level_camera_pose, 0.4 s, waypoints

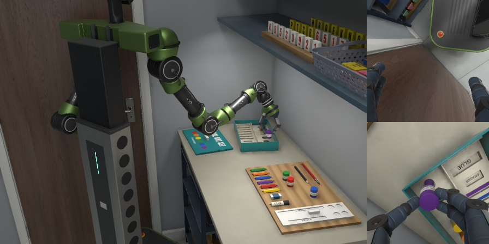R 414 901 1857, 0 100 -1, -87 0 50, 21, tips 0 -19 145, 12 19 147, -12 18 147. L -411 1089 1938, 13 98 16, -62 21 -75, 126, tips 0 75 145, 12 -74 147, -12 -74 147. Base. Camera 1857, -2 41 91, 100 4 0
R604725714500600499413500550021t500500500i500500500m500500500 L397772734513598516438521425126t500500500i500500500m500500500 B500500500

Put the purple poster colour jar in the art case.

R603727715505600500413504550006t500510497i500491497m500492497
